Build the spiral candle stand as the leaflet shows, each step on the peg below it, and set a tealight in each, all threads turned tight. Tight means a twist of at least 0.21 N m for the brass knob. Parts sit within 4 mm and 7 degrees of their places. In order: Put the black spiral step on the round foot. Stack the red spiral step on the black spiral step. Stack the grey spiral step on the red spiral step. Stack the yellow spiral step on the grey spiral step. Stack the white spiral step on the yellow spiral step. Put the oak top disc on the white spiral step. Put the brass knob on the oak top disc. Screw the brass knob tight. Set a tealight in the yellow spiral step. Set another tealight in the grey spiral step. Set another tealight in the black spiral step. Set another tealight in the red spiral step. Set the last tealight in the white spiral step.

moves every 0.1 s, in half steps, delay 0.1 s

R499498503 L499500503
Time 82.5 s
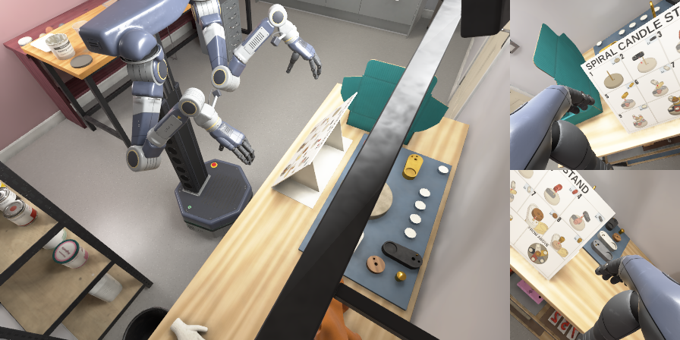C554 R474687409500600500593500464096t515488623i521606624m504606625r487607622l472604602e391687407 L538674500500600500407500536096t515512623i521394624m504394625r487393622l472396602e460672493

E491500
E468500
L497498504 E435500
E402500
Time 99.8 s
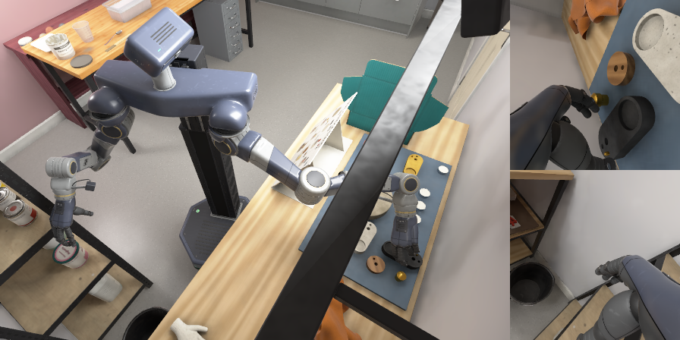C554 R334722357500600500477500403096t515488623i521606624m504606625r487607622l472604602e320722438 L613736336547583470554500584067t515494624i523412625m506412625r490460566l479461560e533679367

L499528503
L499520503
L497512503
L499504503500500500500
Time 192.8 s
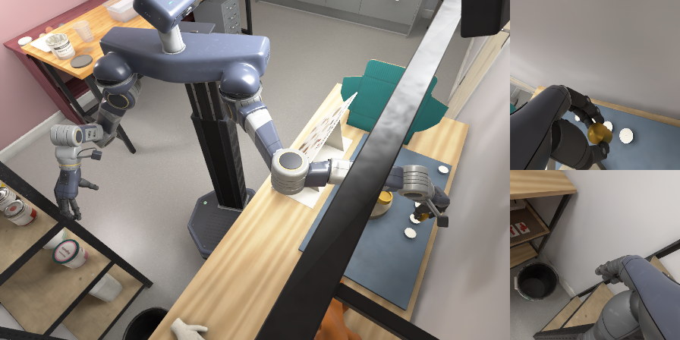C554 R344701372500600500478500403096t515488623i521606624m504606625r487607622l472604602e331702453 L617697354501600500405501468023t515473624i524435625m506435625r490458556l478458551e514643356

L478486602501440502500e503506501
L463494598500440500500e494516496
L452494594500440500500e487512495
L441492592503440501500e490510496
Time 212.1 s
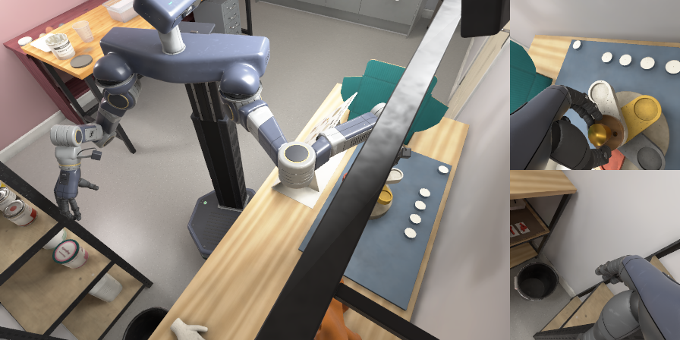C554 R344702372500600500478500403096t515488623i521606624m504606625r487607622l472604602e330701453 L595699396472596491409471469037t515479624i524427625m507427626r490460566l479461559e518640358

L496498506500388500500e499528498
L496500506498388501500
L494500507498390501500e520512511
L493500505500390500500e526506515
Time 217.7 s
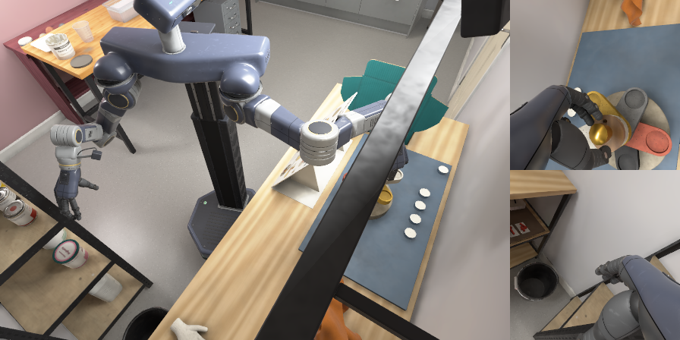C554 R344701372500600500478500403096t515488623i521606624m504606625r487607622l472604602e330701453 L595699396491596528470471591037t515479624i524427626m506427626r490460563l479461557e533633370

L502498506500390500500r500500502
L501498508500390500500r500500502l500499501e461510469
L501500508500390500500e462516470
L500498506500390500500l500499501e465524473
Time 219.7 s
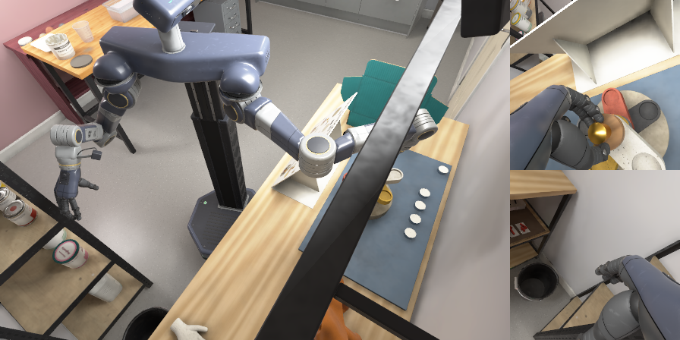C554 R344701372500600500478500403096t515488623i521606624m504606625r487607622l472604602e331701453 L595699396529596493593471478027t515475624i524433626m506432626r490460566l479461559e532644368

Lt500498499i499503499m500502499
Lt501493498i499505498m500503498r500500498l500500499
L501498502500504500500t501490498i499506498r500500497l500500497
L500498506500542500500m500504498r500500497l501500497
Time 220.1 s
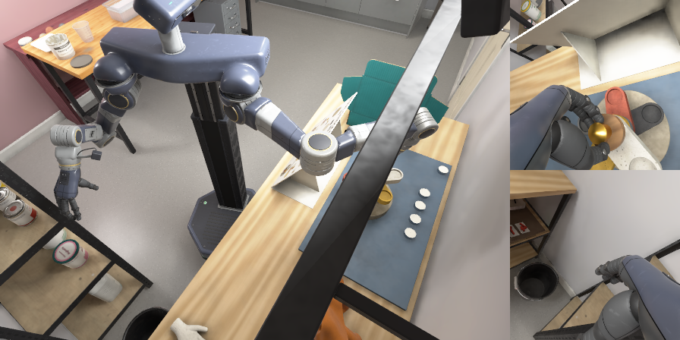C554 R344701372500600500477500403096t515488623i521606624m504606625r487607622l472604602e330701453 L594699396529596494594471482026t516474624i524433625m506434626r490460565l479461559e533642369

L501498508499586498500t500493499r500500497e473512477
L501498508501604497500r500500497l501499498e468512470
L503496507502608499500t500493499r500500497l500500498e464512470
L505496507502610499500t500491498i499507499m500505498r500500497l500500498e462512472
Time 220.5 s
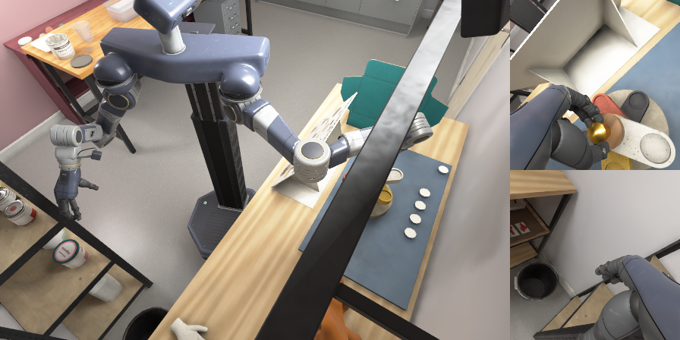C554 R344701372500600500477500403096t515488623i521606624m504606625r487607622l472604602e330701453 L595699396521595478565470430025t516473624i524433625m506434625r490460561l479460555e529645365

L506496504502610499500t500490497m500506498r500499497l500500498e461510473
L506496504502610499500i499508498l500499498
L505496502500610500500r500499498l500499498e467492479
L507496501500610500500
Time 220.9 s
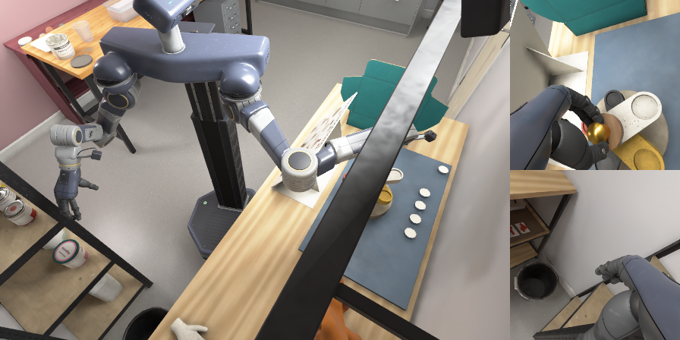C554 R344701372500600500478500403096t515488623i521606624m504606625r487607622l472604602e331701453 L595700397501595470501470405024t515473624i523434626m506434625r490459558l479460553e521647359

L506496500502610499500t502489498r499499499l500499499e480480489
L506496498501610497500
L504496498499610498500e498464501
L503496497502610499500i500506499r500499499
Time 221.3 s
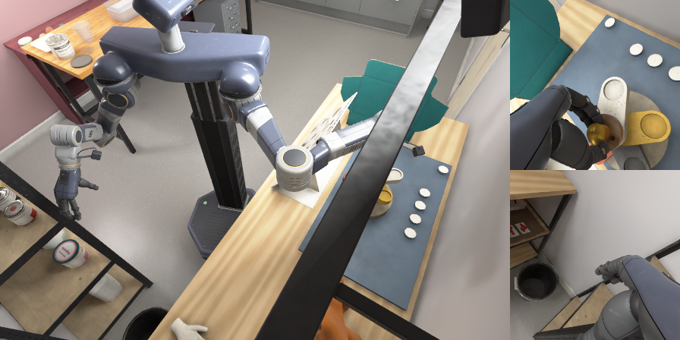C554 R344701372500600500478500403096t515488623i521606624m504606625r487607622l472604602e331701453 L595700396479595479430470435024t515473624i523435625m506434625r490459557l478459551e517642357

L503496497502610499500e517458515
L502496495499610498500
L500496496499610498500e530462526
L498498496500610500500
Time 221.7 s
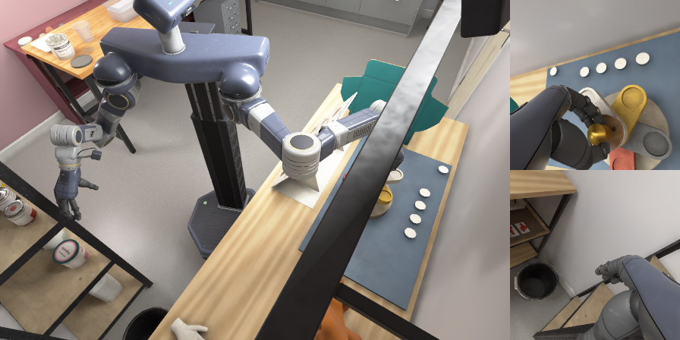C554 R344702372500600500478500403096t515488623i521606624m504606625r487607622l472604602e330701453 L595700396471596502405471508024t516474624i524435626m506434625r490458556l478459551e521634361

L496498495500610500500
L496496495500610500500
L495496498498610501500t499487496i499505498r500499500
L493498499498612501500e534500529
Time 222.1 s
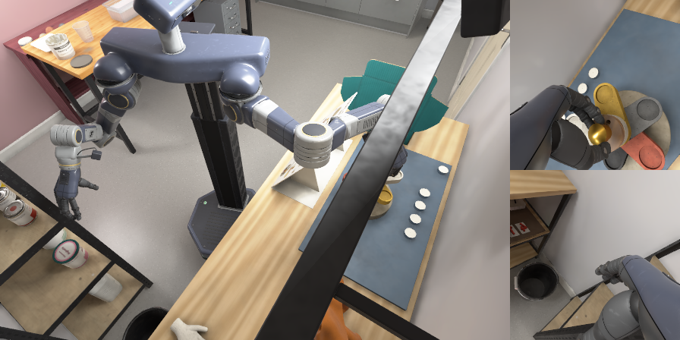C554 R344701372500600500478500403096t515488623i521606624m504606625r487607622l472604602e330701453 L595700396485596525449471581024t517474625i524435626m506435625r490458556l478459551e528631366

L493498499500612500500
L494496500501610502500t498488497m500504498e524506522
L494496500501610502500
L493496503501610502500e514510512
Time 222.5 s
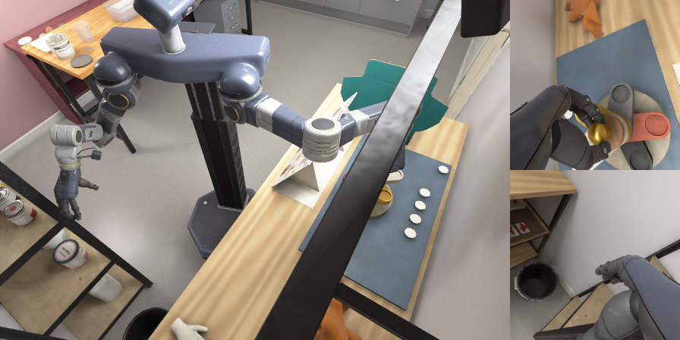C554 R344701372500600500478500403096t515488623i521606624m504606625r487607622l472604602e330701453 L595700396506595529517470594024t517474624i524434625m506435625r490457556l478459551e535632372

L493496505501606502500t497491498i499505499m500504499e509510507
L495496504499572503500t499497500i500502500m500502500
L496496502501532502500t500501500i500499500m500499500
L496496502501512502500t500502500i500499500m500498500
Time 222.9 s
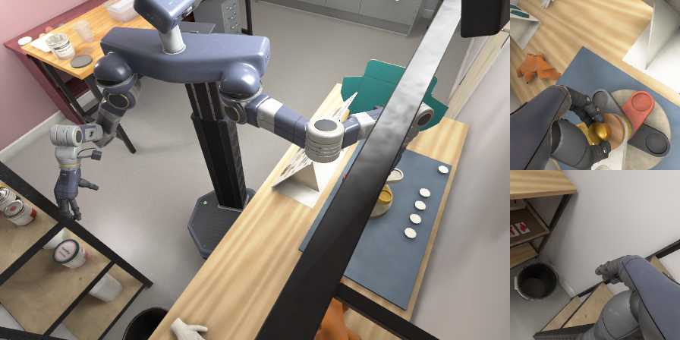C554 R344701372500600500478500403096t515488623i521606624m504606625r487607622l472604602e330701453 L595699396524595517575470559026t517474624i525433626m506433626r490457556l478459551e536634373

L496496502501502502500t500503499i500498499m500497499
L499496503501466502500t500504500i500497500m500496500
L500498500501424502500i500497500e498490501
L502500499500402500500i499497500m500497500r500501502l500501501
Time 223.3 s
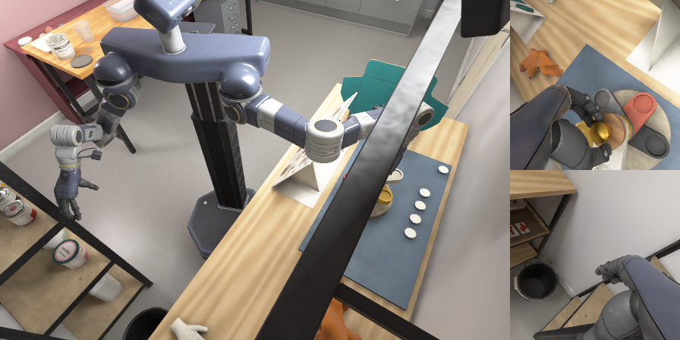C554 R344701372500600500478500403096t515488623i521606624m504606625r487607622l472604602e330701453 L595699396521595521565470570033t517478624i525430626m506430625r490457556l478459551e537634373

L503498501498400501500t499501500e488484492
L503498501498400501500t498500500m500499500r500502506l501502505
L503498503500400500500t498500500r500501504l501501504e479492481
L503498503500400500500
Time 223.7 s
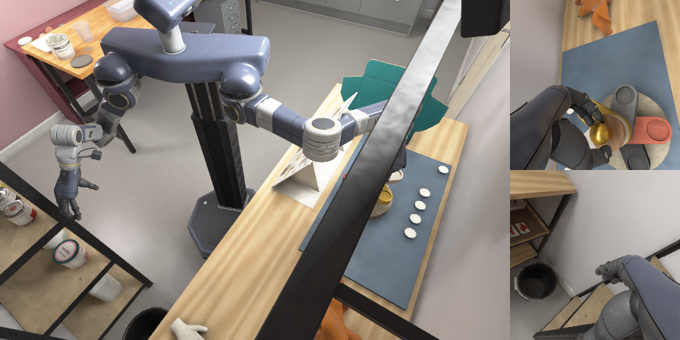C554 R344701372500600500478500403096t515488623i521606624m504606625r487607622l472604602e330701453 L595699396500596529499471596037t516479624i524427625m506427625r490459561l479461555e535632372

L503498503500400500500r500500502l500500502e470518469
L502498506500400500500
L502498506499400498500r500500502l500500502
L500498506498400496500r500500502l500500502e461512469
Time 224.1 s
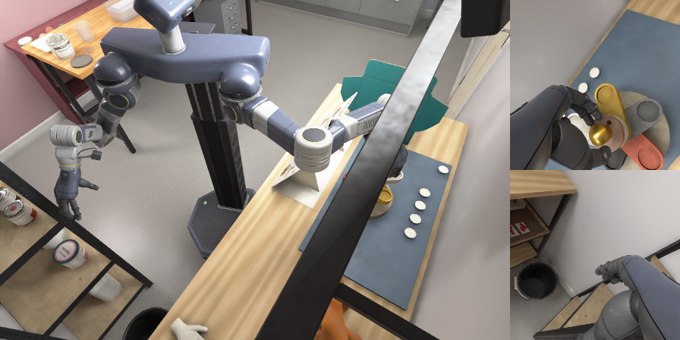C554 R344702372500600500477500403096t515488623i521606624m504606625r487607622l472604602e330701453 L595699396481596523440471574037t515479624i524427625m506427625r490459563l478461557e529634366

L499498507498400494500r500500502
L499498507497400488500e449522465
L497498508498400484500r500501501
L495498504502404484500
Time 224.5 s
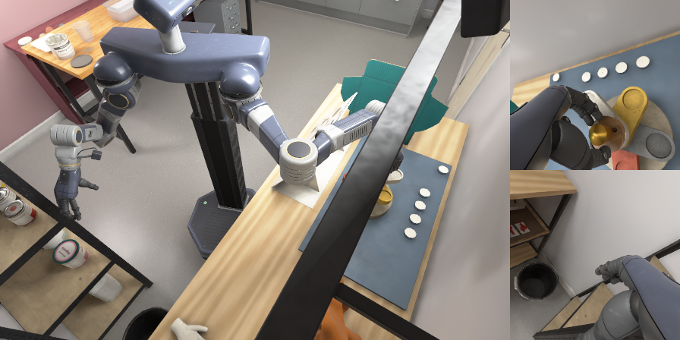C554 R344701372500600500478500403096t515488623i521606624m504606625r487607622l472604602e330701453 L595699396478597501403478502037t515479624i524427625m506427625r490459565l478461559e519638359

L495498504505408485500e445548473
L496500502507408486500
L496500502508408488500
L498500501511408489500t500495500i500505500m500505500
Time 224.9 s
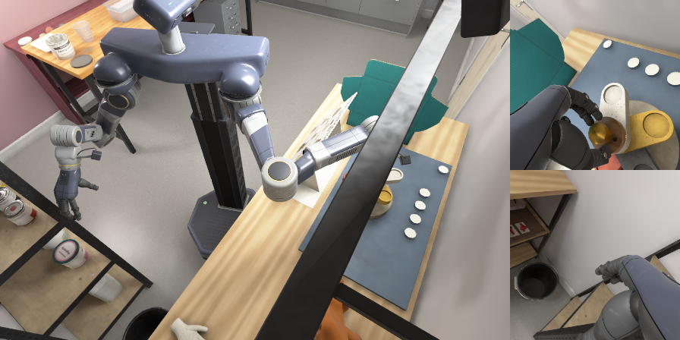C554 R344702372500600500477500403096t515488623i521606624m504606625r487607622l472604602e330701453 L595699396492599493423489437037t515479624i524427625m506427625r490460566l478461559e508649353

L498502501513406490500e518540512
L499502503512422493500t500495500i500505500m500505500
L501500502506460498500t500496500i500505500m500505500
Lt500499500i500505500m500505500
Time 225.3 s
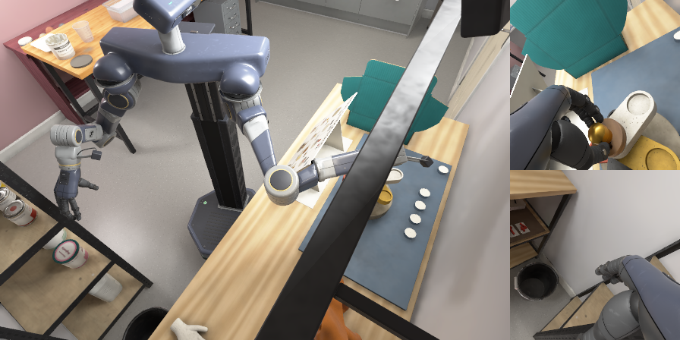C554 R344701372500600500478500403096t515488623i521606624m504606625r487607622l472604602e330701453 L595699396501600500469500405027t515474624i524432625m506432625r490460566l478461559e510658355

Lt500501500i500506500m500499500
Lt500496499i499501499m500502499
L498500501500500500500t500490498i499503499m500504498r500499498l501500499
L498500501500504500500t501489497m500505498r500500497l501500497
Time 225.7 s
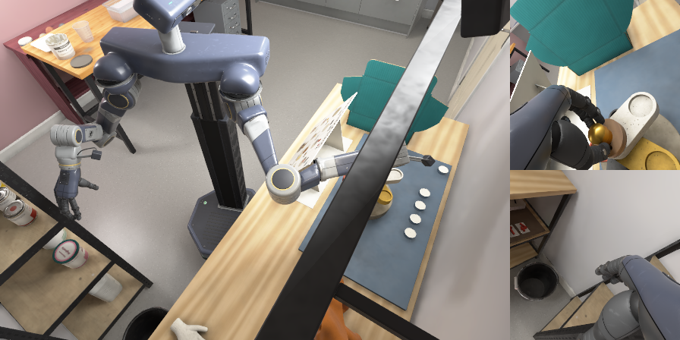C554 R344701372500600500478500403096t515488623i521606624m504606625r487607622l472604602e330701453 L595699396500600500474500404025t515474624i524435626m506433625r490460566l478461559e511658356

L499498503500532500500t501490498i499504499r500500497
L499498503498564501500t500491498i499505498r500500497l501500497e458492483
L499498503500580500500r500500497
L498498501499582498500t500490498m500505499r500500497l500500498
